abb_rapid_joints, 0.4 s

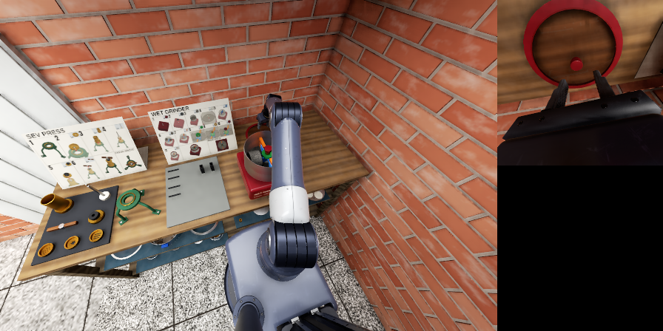R joints 19 76 34 11 53 148, 751 -204 93, 33 5 -94, -12 99 1, 51. Torso joints 578. Base. Camera 12 130 793, 55 -18 -81, -31 -95 0
MoveAbsJ [19.2,76.4,33.6,11.0,53.1,148.5], vmax, fine, tool0;
g_MoveTo 51.1;
Set_torso [577.7];
Set_base [0.0,0.0,0.0];

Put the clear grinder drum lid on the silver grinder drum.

MoveAbsJ [19.1,77.3,32.7,11.0,52.3,149.4], vmax, fine, tool0;
Set_base [0.0,0.1,0.0];
